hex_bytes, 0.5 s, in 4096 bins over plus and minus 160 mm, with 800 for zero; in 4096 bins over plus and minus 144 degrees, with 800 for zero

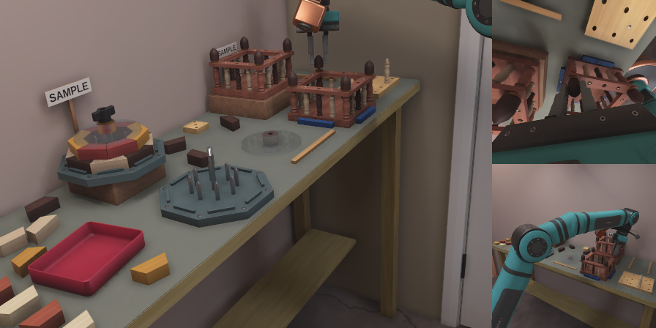R 160 346 1410, -3 97 -24, 99 1 -11, 23. Camera 1324, -4 41 91, 100 9 0

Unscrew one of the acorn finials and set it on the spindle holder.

8027FF7E68007FF7FEFFF
